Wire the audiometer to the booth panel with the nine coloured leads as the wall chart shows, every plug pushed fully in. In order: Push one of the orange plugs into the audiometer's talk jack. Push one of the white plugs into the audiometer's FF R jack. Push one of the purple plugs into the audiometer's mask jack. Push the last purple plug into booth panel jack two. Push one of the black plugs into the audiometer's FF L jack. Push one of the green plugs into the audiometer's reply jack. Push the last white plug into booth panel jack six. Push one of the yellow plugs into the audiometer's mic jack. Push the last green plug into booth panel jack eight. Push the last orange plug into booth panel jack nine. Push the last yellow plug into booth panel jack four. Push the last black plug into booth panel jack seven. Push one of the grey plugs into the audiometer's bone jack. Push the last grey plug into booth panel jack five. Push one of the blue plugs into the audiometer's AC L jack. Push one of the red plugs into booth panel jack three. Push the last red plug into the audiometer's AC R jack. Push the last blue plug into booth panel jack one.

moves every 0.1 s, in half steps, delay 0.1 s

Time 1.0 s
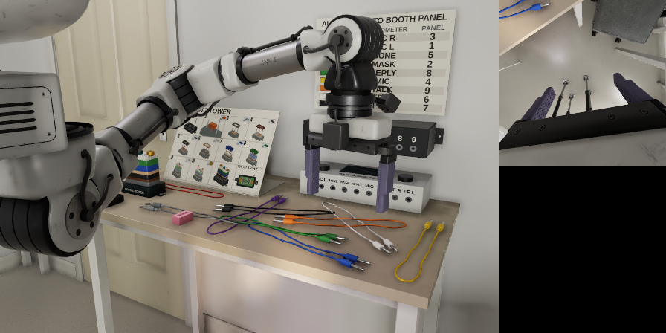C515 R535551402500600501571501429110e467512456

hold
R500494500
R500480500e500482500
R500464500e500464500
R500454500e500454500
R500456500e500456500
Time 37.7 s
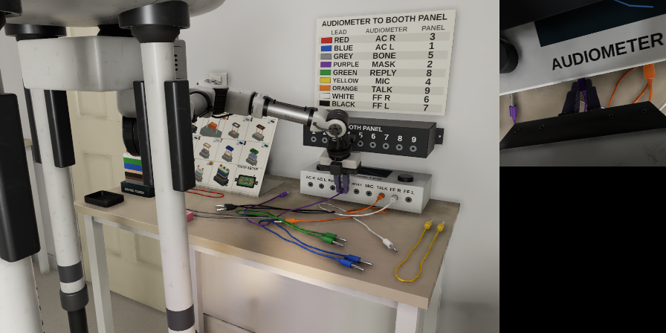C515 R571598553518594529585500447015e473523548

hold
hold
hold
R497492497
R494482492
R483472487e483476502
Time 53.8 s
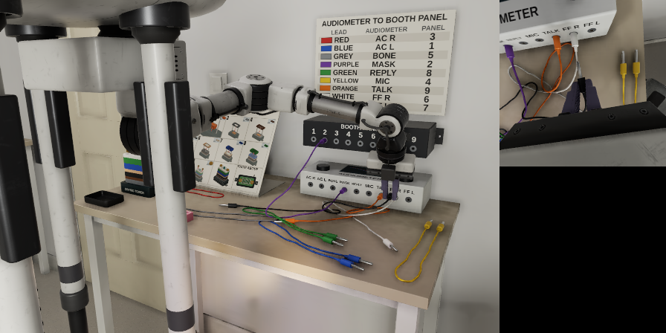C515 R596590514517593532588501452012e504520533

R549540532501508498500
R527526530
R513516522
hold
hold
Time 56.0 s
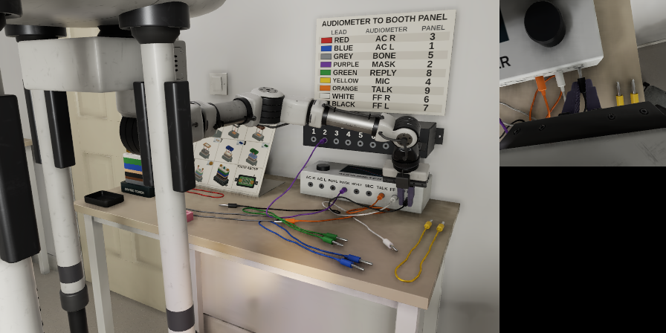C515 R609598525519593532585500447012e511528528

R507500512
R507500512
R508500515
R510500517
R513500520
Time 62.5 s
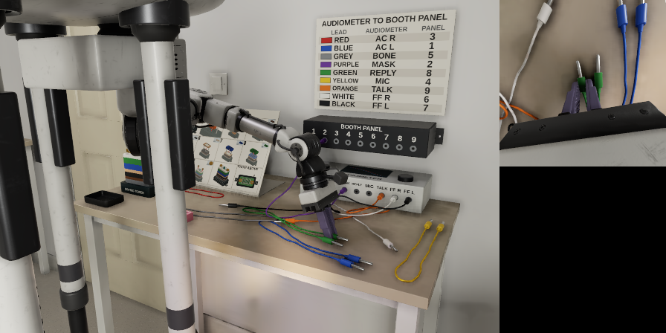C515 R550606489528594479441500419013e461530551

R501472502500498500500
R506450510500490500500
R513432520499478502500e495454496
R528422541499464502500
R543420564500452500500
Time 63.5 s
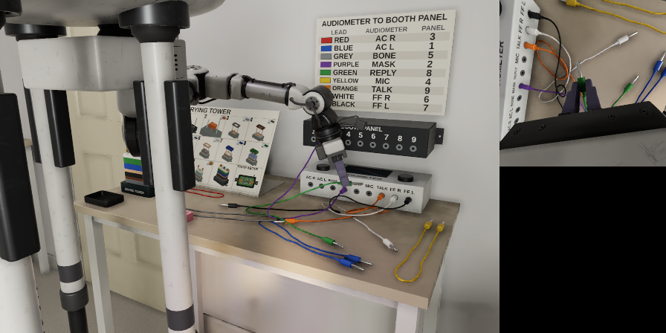C515 R564578514534594498496500400013e461512549

R536494580501422498500e537476487
R521526560502422499500e542490489
R509556542502422499500e544504491
R499580527500428500500e545520494
R497590518500438500500e545532496
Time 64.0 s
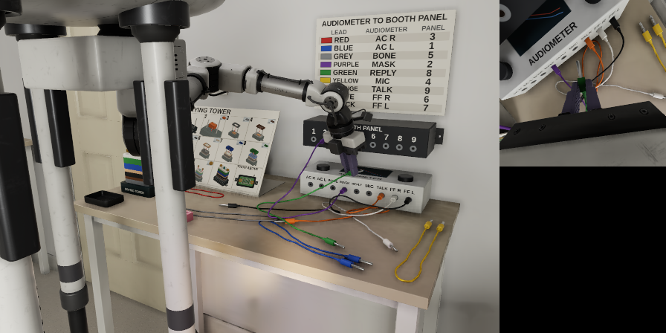C515 R572580533527594522562500422013e471508546

R503580519500458500500e536536497
R510560525500476500500
R510534524
R508516515
R506504508
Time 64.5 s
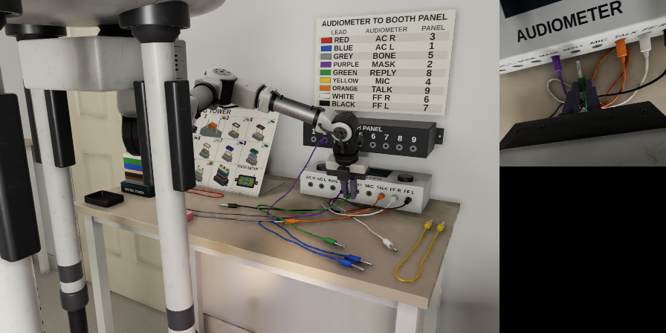C515 R573598539518594530585500447013e479516546

hold
hold
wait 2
R502500501
R503500505
R506500508
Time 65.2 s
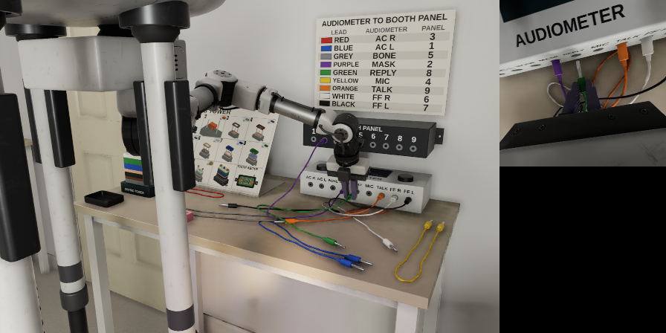C515 R574598540518594530585500447013e480517546

R506500508500498500500
R506500508
R506500508
R506500510
R506500510
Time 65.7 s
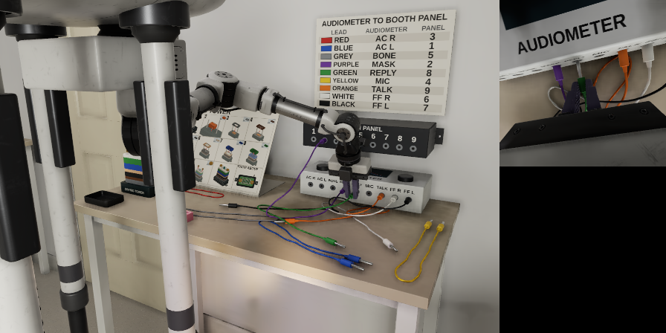C515 R575598542518594530585500448013e481518545

R506500510
R506500510
R506500510
R508500510
R509500513
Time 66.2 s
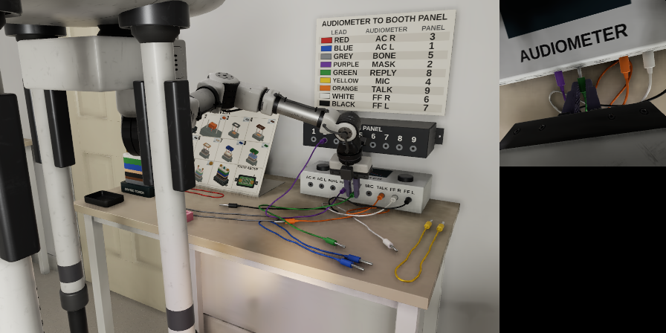C515 R576598544518594530585500448013e481519545

R509500513e502498499
R508500510e502498499
R509500513e502498499
R510500515
R512500518
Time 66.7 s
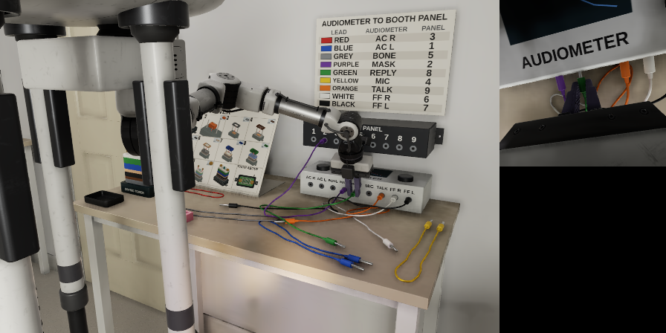C515 R577598546517594529585500448013e482519545

R511500520
R510500517
R508500515
hold
hold
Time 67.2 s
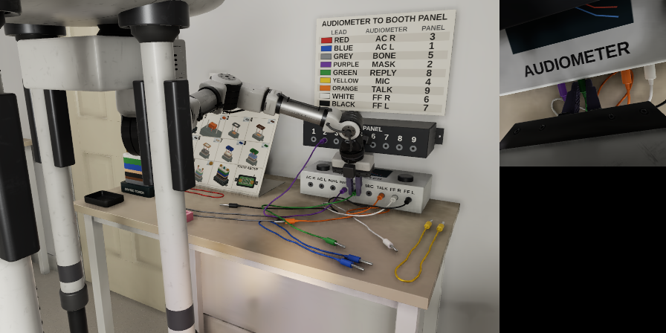C515 R579598548517594529585500448013e483520545

R503500505503500497511
R500500500
hold
hold
hold
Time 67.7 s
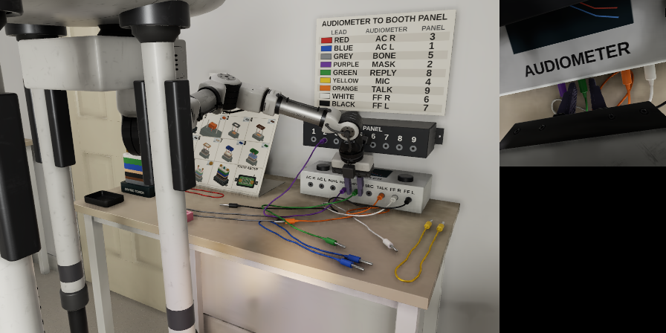C515 R579598549519594530585500448024e482519545

hold
hold
R497492495
R494478490500502500500
R493458479500510500500e488468499
R491442464499522502500
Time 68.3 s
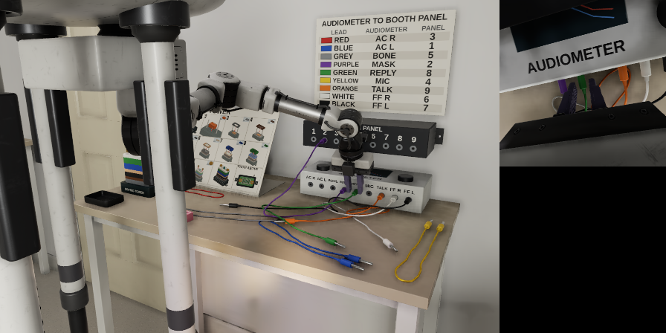C515 R578595547519593530584500446024e481518545

R492430448499542502500
R495428436500558500500
R499436427500570500500e468474504
R501450421500576500500e479484502
R506470419500578500500e489502503
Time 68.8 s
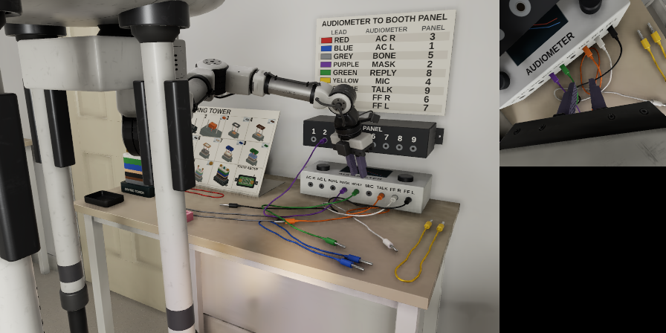C515 R577578531530594518550500413024e474509546

R508490417500580500500e503524505
R511508416500582500500e511534505
R511520414500582500500e520540503
R509528413500582500500e529544500
R507534413500582500500e534546497
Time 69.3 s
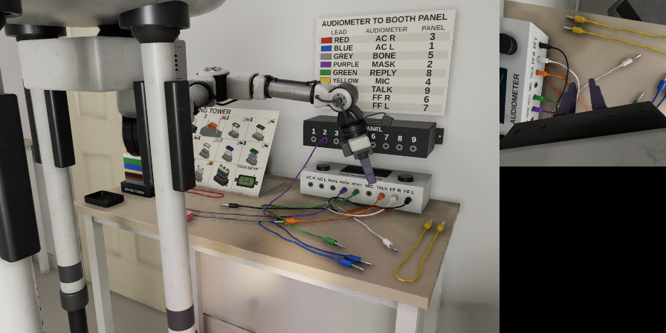C515 R580578509534594493478500402024e475515546

R506538417500582500500e541550493
R506538419500582500500e547552488
R504536424498582499500e550548483
R501534430498580499500e551546479
R499532442500574500500e550538476
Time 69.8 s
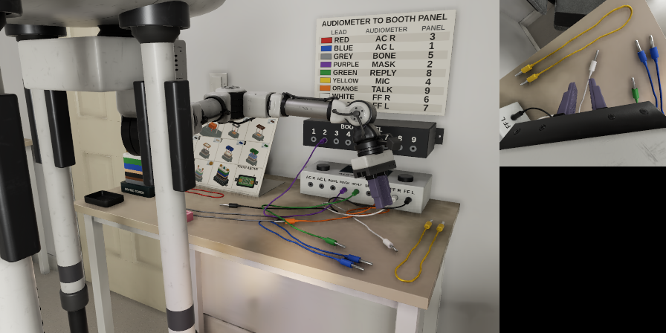C515 R581587487520593470417500444024e487527544

R498530454500564500500e546530475
R498524470500544500500e532520482
R498516483501524498500
R500506494501510498500
hold
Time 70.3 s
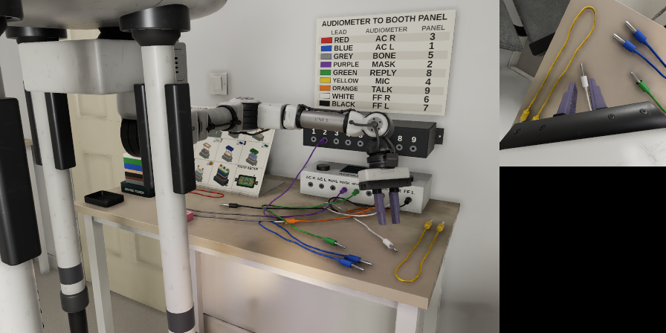C515 R581593478506593465401500483024e497534539

hold
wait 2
R500510500
R499520502
R499534502
R499542502
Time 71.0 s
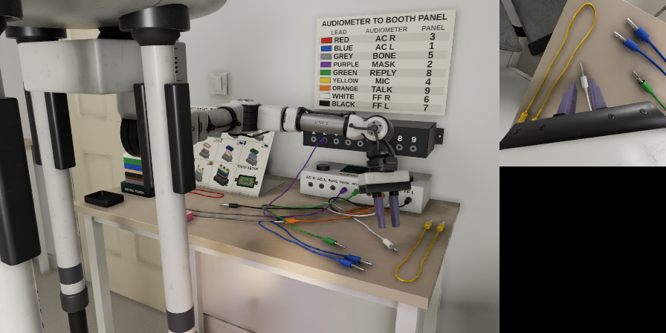C515 R581596478506593465401500484024e497536539

R498542501
R499536502e501514498
R500526500e505504497
R501514498e502502499
R500506500
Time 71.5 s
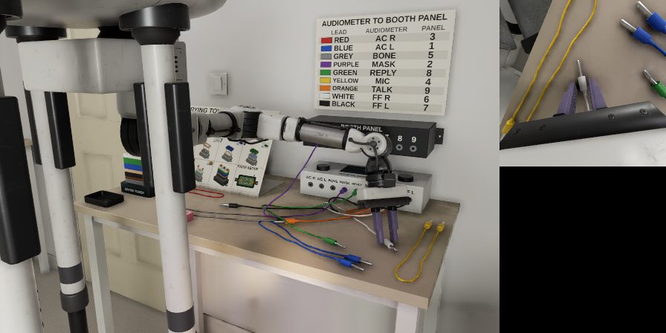C515 R581605478506593465401500484024e497540539

hold
hold
R500500500500500500477
hold
hold
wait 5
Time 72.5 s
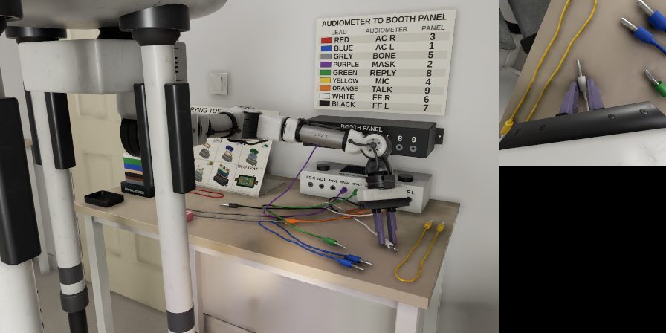C515 R581606479506593465401500484014e497541539

hold
hold
hold
hold
R500488500
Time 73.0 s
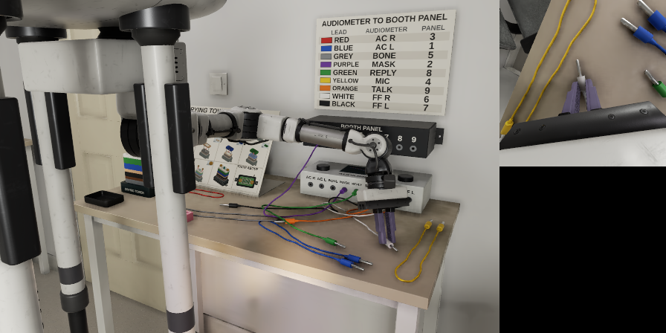C515 R581606479506593465401500484012e497541539

R500474500
R501456504500490500500
R501444513499476502500
R502440523499456502500e472456519
R504442532500438500500e466450520
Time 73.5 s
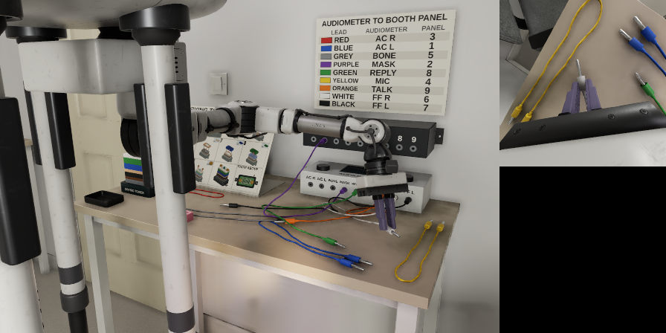C515 R581596480510593466404500472012e495537540

R502446544500428500500e459450520
R501450550500424500500e455450519
R501452558498422499500e456450515
R503450565498422499500e460444510
R501454571500422500500e464440504
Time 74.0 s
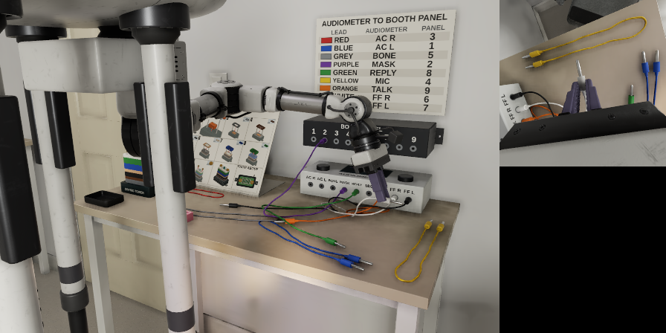C515 R581582493530593479443500418012e484523545

R501454573500422500500e469442500
R500456575500422500500e476446496
R500456575500422500500e483452493
R500460577500422500500e491450489
R498462574500422500500e498470491
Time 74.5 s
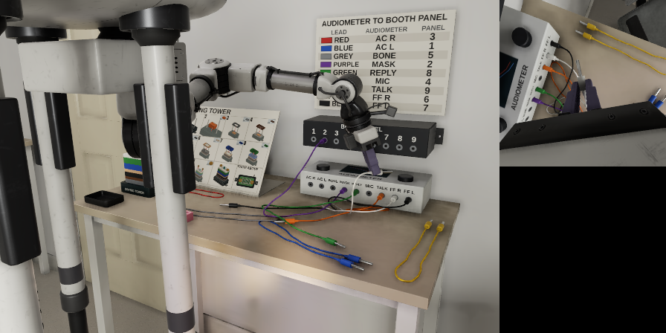C515 R581570513536593504512500401012e477509544

R497464572500422500500e506488493
R498468568500422500500e515492492
R499474562500426500500e522504494
R503482557500434500500e527508493
R510492553500452500500
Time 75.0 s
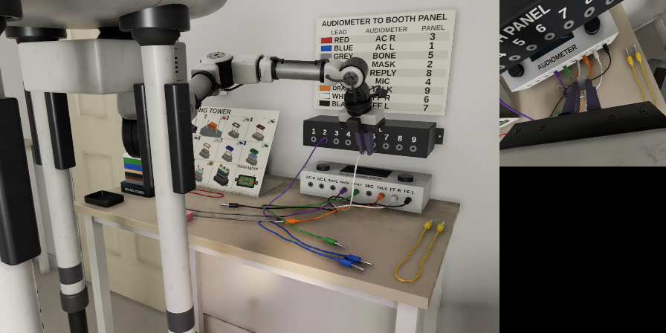C515 R581562531525593526573500431012e479505542

R516500548502470501500
R513504535502486501500
R511504522
R506502510
hold
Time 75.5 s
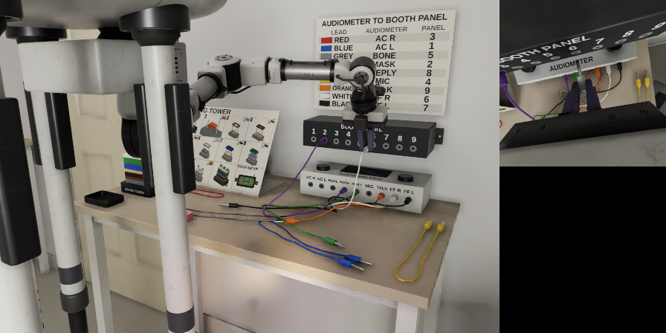C515 R584562541519593532585500447012e484507541

hold
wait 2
R502500501
R505498505498498499500
R508498508
R508500508
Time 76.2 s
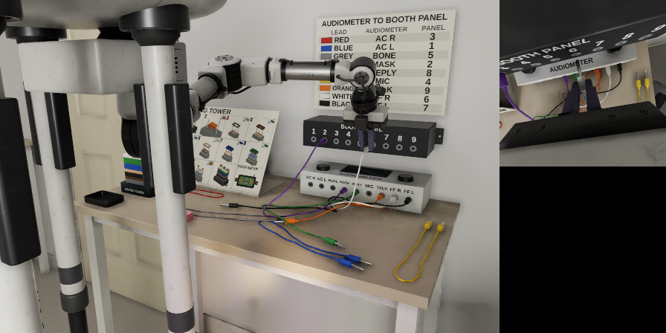C515 R584562541519593531585500447012e485507541

R506500508
R506500510
R506500510
R506500510
R506500510
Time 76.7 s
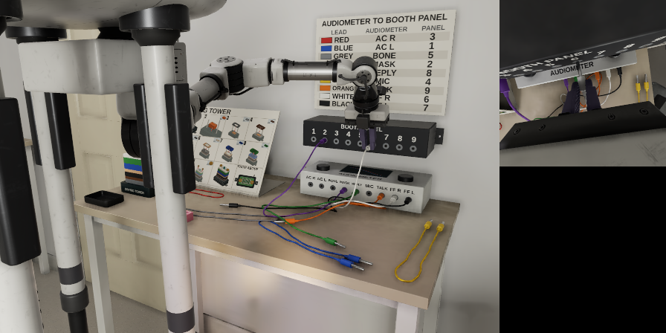C515 R586562544519593531585500448012e486508541

R506500508
R506500508e503494497
R508500510502500499500
R509500513
R509500513
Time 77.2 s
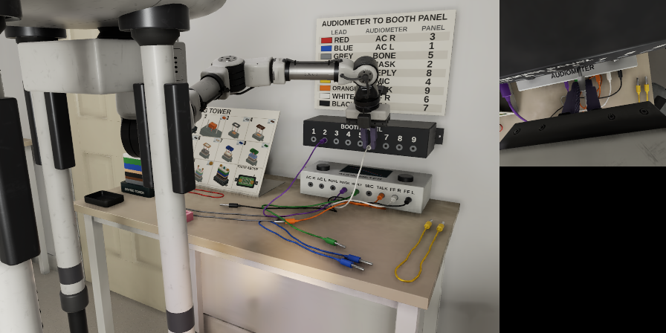C515 R587562546519593531585500448012e487508540

R507500512
R508500515
R510500517
R512500518
R513500520
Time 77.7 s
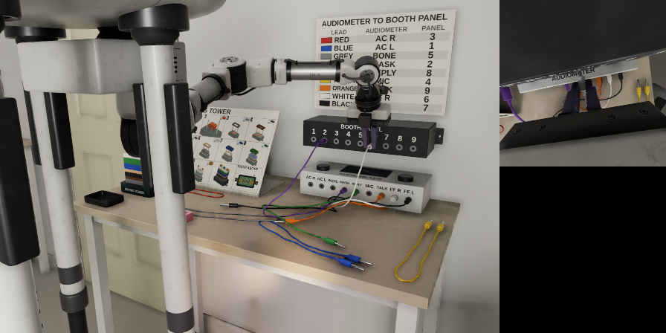C515 R588562548519593531585500448012e488508540

R512500518
R508500515
hold
hold
R505500505503500497511
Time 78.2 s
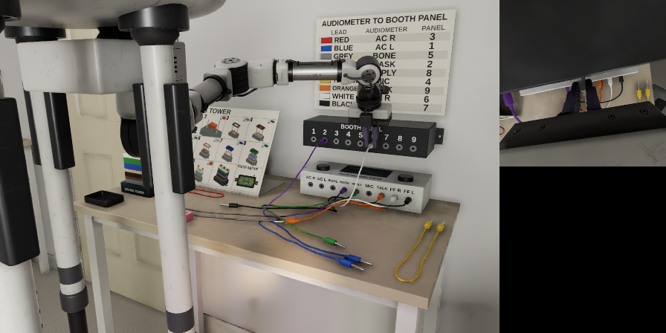C515 R589562549518593531585500448012e489509540

R500500500
hold
R500500500
hold
hold
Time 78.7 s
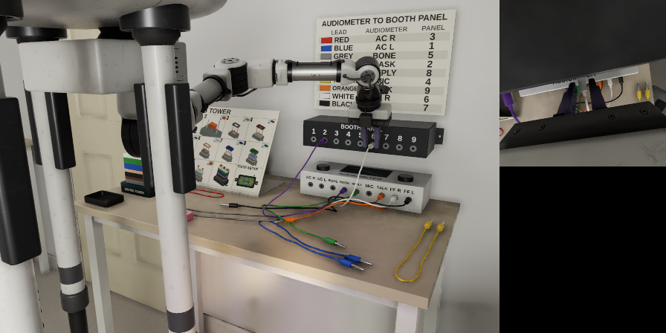C515 R589562549520593532585500448023e488509540

hold
hold
R497492497
R496482491
R494470478
R496466462e503474490
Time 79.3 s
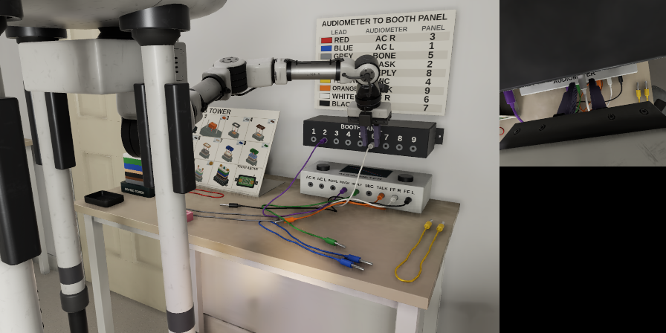C515 R589560549520593532585500448023e488508540

R506476441e512476485
R519494424e531488479
R539516411502502501500e549502472
R554532409e563514466
R562544409501504498500e573522460
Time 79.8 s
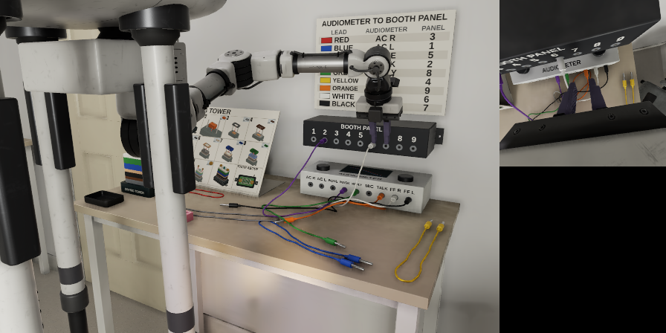C515 R593556532520592532585500447023e494504535

R565552414501504498500e572528456
R568562419502504499500e574536450
R568568425502504499500e571542447
R565574431503504497500e565540445
R559578437503504497500
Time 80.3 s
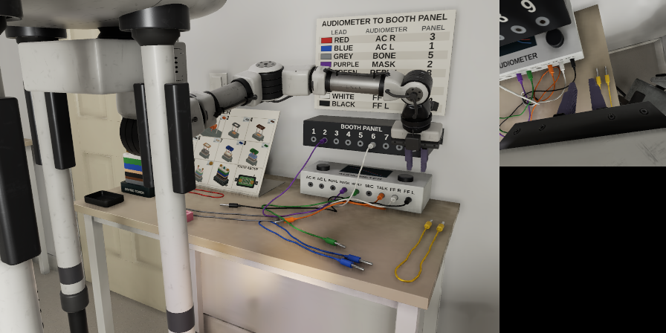C515 R610571510522592533583500445023e514512523

R546580453503504497500
R531580469503504497500
R516560486
R507538496
R502516499
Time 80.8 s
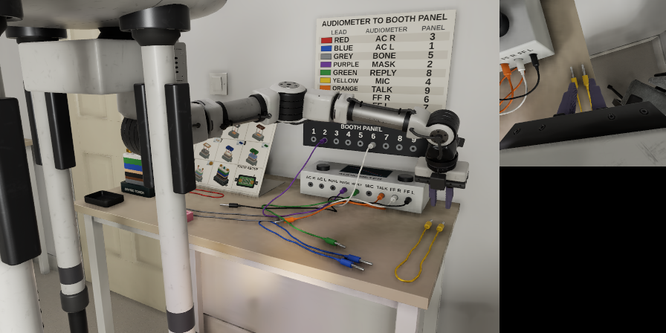C515 R621591499524590535582500442023e524524513

hold
R500500500
Re501490498
hold
hold
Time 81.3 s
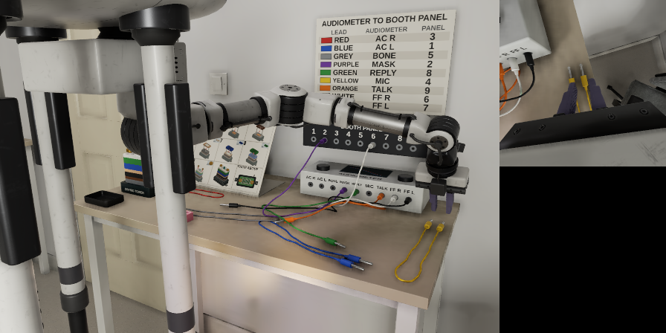C515 R621593499525590535582500442023e525525513

hold
R500510500
R500520500
R502534501502498501500
R504544501
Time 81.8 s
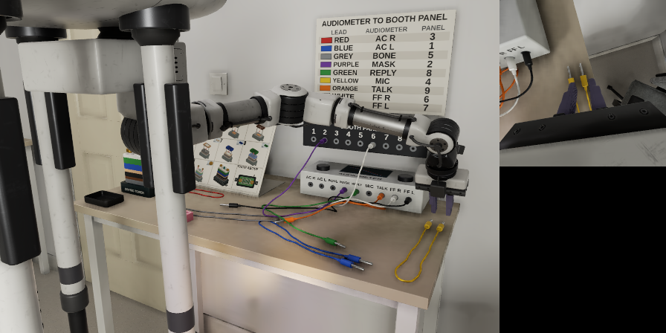C515 R621595499525590535581500442023e525526512

R502544499500498500500
R502536501
R500526500
R500516500
R500508500
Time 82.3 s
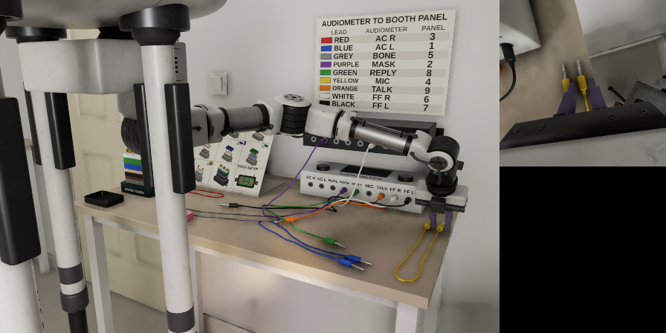C515 R622605499524590535582500443023e526532511

hold
R500500500
R500500500500500500477
hold
hold
hold
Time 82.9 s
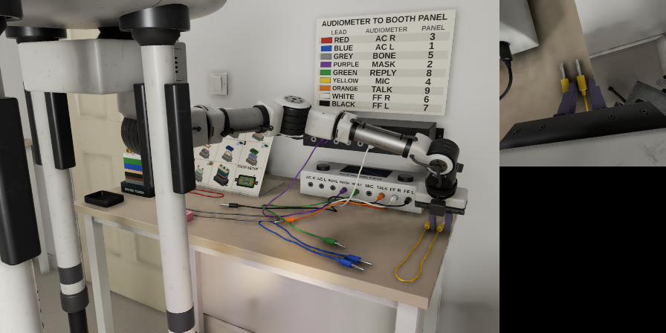C515 R622606499524590536582500443018e526532511

hold
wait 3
R500488500
R498474501e497478503
R485458510
R467452522501498498500
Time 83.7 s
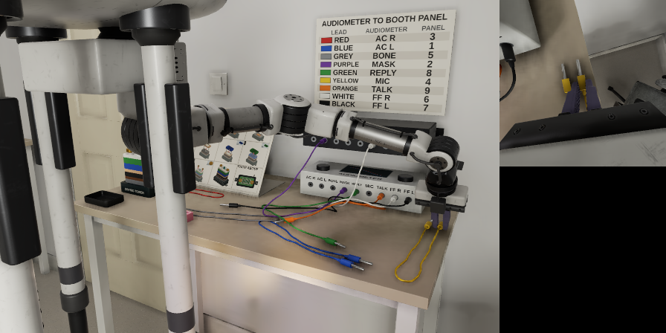C515 R622603499524590535582500443013e526530511

R441454542
R418462556500496500500e432458575
R403472567e421460578
R396480569502496501500e411466575
R397486573502496501500e406474570
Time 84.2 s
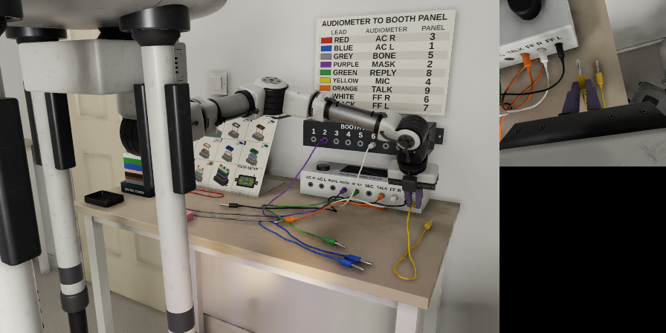C515 R605593510525590536583499445013e511520527

R403492575e407476559
R418504571499496502500e419486546
R439516564e435496534
R469528552
R491534541
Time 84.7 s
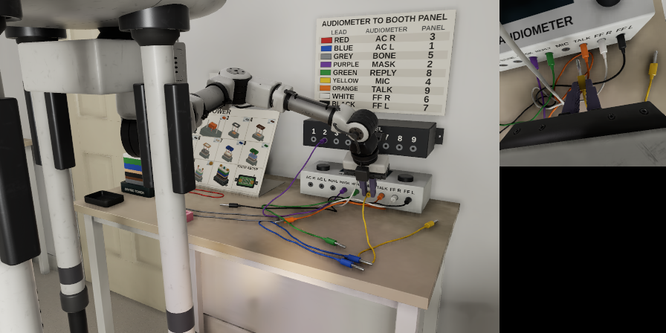C515 R582592528524590538585500447013e488516542

R503528526
R506516516
R504506507
hold
hold
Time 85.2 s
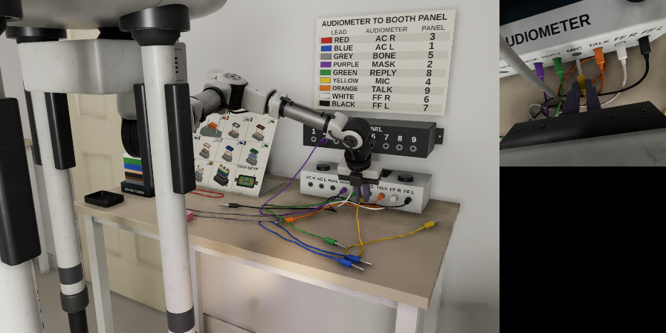C515 R581598535523590538585500447012e487519543

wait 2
R502500501
R505500505
R508500508
R508500508
R506500508
R506500508
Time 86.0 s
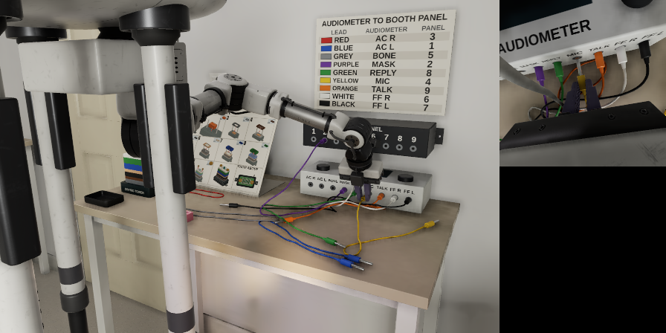C515 R582598536523590538585500448012e487520543

R506500510
R506500510
R506500510
R506500508
R506500508
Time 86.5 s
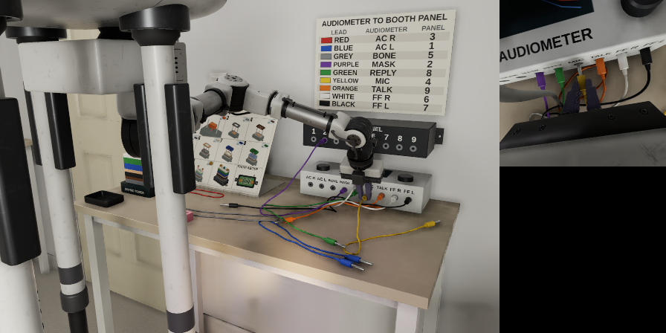C515 R584598538523590538585500448012e487521543

R508500510e505496497
R509500513
R509500513
R507500512
R508500515
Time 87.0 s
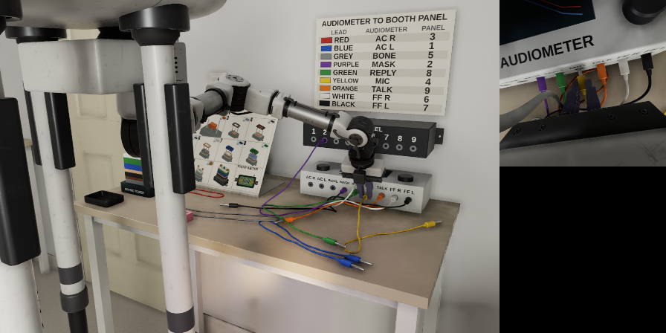C515 R585598540523590537585500448012e488520542

R510500515
R512500518
R513500520
R512500518
R510500515
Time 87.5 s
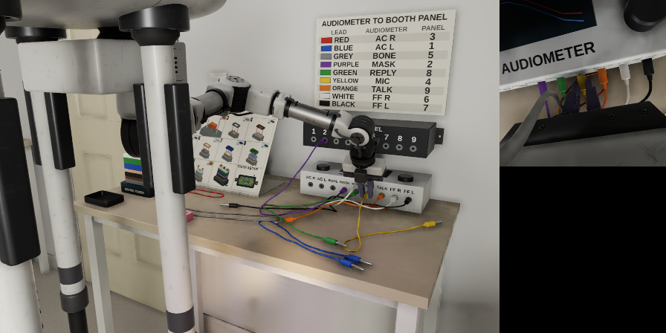C515 R586598542523590537585500448012e489521542

hold
hold
hold
R503500505503500497511
R500500500
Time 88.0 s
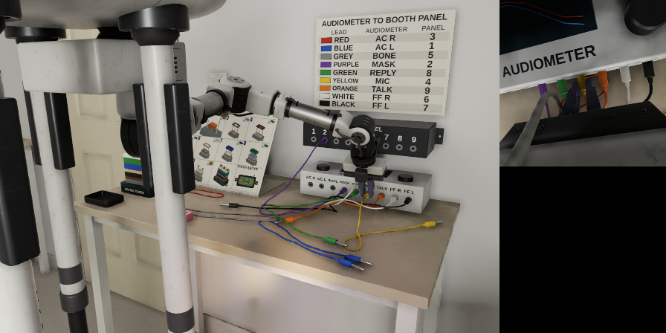C515 R586598543522590537585500448012e489521542

hold
hold
hold
hold
hold
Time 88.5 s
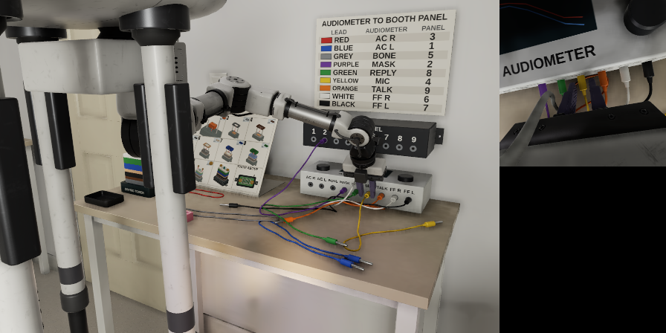C515 R587598543523589538585500448023e489521543

hold
hold
R497492497
R494480490
R485464479e490468499
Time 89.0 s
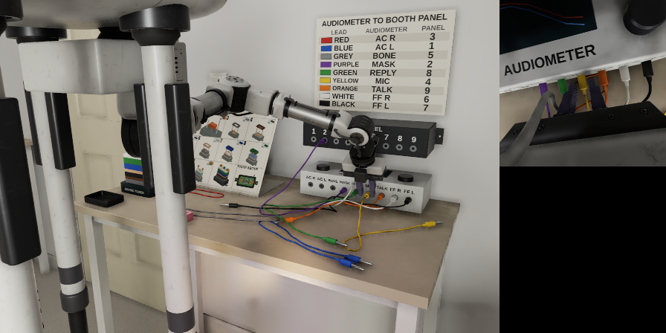C515 R586596542524589538585500448023e488521543

R475452464499502502500
R461444448499506502500
R450444432498512501500e461456506
R446442425500530500500e450454507
R448442419499548502500e442458509
